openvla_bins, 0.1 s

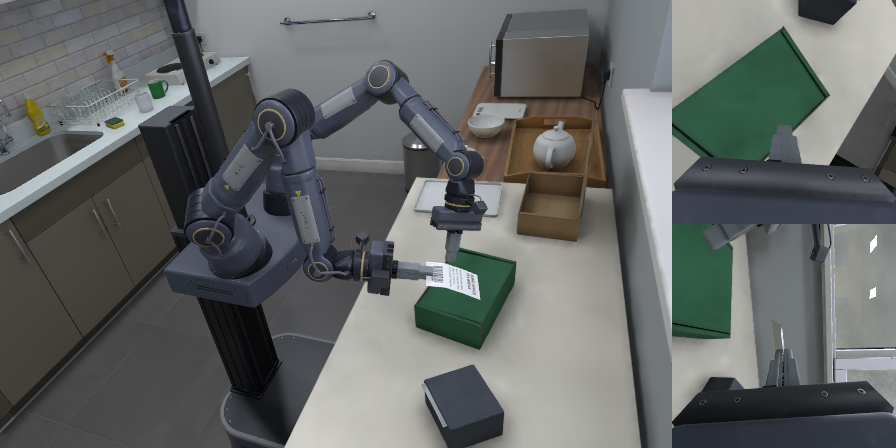R 189 101 1018, 99 9 -12, 1 -81 -58, 0. L 279 79 1195, -8 96 26, -98 -2 -22, 0. Base. Camera 899, -14 -82 -55

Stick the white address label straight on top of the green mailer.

128 128 129 128 128 128 0 128 128 128 128 128 128 0 128 128 128
